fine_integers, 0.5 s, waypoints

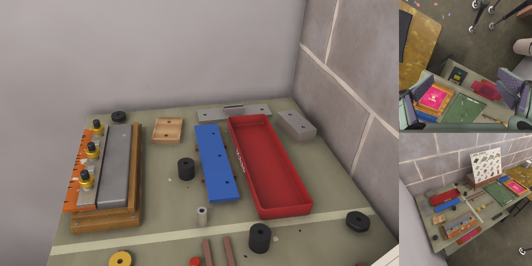R 410 -257 250, 0 0 -100, 0 100 0, 120. Base. Camera 892 -275 484, 47 66 -59, 80 -59 -3
40974,-25693,24981,-5,31412,3,11996,0,0,0

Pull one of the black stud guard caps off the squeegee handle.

40984,-25672,24977,2,31419,6,12000,14135,-3820,1855
